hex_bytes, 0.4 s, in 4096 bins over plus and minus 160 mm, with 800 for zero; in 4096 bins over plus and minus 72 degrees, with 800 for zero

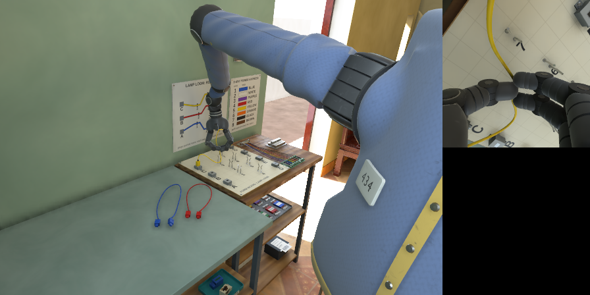R 26 613 1386, 17 99 -2, 98 -17 -7, 0, tips 0 -9 158, 15 5 159, -15 7 160. Base. Camera 684, 2 40 92, 100 -5 0

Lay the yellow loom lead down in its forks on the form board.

7C17DE7E38458047D7FFF80079981E80086E814800869812800800800
